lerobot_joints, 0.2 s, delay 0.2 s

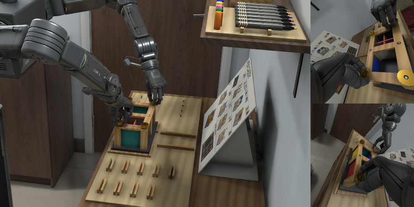R joints 114 37 -142 117 88 -13 6, 443 -89 117, 0 -1 -100, 37 93 -1, 17, tips 12 24 104, 21 55 105, 5 53 105, -8 33 51, -17 33 46. L joints 102 38 -125 101 84 -25 16, 534 92 118, 0 1 -100, -62 79 1, 18, tips 14 -24 104, 20 -55 105, 5 -54 105, -8 -34 51, -18 -33 45. Torso joints 789. Base. Camera 726 -1442 868, -11 89 -44, 99 14 4
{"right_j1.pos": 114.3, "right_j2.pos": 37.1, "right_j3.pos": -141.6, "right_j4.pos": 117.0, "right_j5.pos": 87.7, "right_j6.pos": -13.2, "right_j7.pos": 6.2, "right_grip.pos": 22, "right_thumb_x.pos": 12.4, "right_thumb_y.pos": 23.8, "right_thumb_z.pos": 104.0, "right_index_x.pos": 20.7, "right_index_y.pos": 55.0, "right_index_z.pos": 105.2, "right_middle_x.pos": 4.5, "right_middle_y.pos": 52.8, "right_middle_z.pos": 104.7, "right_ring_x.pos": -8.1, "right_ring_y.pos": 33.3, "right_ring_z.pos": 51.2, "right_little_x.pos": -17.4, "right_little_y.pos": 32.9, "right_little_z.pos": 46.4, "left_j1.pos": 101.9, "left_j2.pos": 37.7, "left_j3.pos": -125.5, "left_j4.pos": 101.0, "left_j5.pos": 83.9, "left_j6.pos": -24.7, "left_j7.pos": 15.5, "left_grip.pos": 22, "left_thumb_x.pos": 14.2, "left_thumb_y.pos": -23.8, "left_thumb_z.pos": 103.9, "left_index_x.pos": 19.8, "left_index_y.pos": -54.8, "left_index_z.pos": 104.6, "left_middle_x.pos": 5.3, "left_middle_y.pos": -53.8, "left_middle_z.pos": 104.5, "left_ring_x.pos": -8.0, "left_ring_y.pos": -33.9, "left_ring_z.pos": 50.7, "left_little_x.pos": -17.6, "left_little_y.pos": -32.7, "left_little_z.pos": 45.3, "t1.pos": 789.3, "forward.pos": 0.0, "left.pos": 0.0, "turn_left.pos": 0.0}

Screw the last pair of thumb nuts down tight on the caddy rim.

{"right_j1.pos": 97.6, "right_j2.pos": 45.1, "right_j3.pos": -120.5, "right_j4.pos": 127.0, "right_j5.pos": 40.7, "right_j6.pos": -48.0, "right_j7.pos": 71.4, "right_grip.pos": 4, "right_thumb_x.pos": 14.4, "right_thumb_y.pos": 35.1, "right_thumb_z.pos": 100.8, "right_index_x.pos": 18.7, "right_index_y.pos": 50.0, "right_index_z.pos": 104.2, "right_middle_x.pos": 4.6, "right_middle_y.pos": 48.2, "right_middle_z.pos": 103.1, "right_ring_x.pos": -8.1, "right_ring_y.pos": 34.2, "right_ring_z.pos": 47.9, "right_little_x.pos": -17.6, "right_little_y.pos": 33.9, "right_little_z.pos": 43.2, "left_j1.pos": 86.5, "left_j2.pos": 38.3, "left_j3.pos": -103.6, "left_j4.pos": 86.1, "left_j5.pos": 116.9, "left_j6.pos": -46.9, "left_j7.pos": -51.5, "left_grip.pos": 4, "left_thumb_x.pos": 12.1, "left_thumb_y.pos": -39.1, "left_thumb_z.pos": 99.1, "left_index_x.pos": 18.8, "left_index_y.pos": -48.8, "left_index_z.pos": 102.6, "left_middle_x.pos": 5.3, "left_middle_y.pos": -46.8, "left_middle_z.pos": 101.5, "left_ring_x.pos": -8.0, "left_ring_y.pos": -34.9, "left_ring_z.pos": 47.7, "left_little_x.pos": -17.6, "left_little_y.pos": -33.7, "left_little_z.pos": 43.3, "t1.pos": 791.0, "forward.pos": 0.0, "left.pos": 0.0, "turn_left.pos": 0.0}
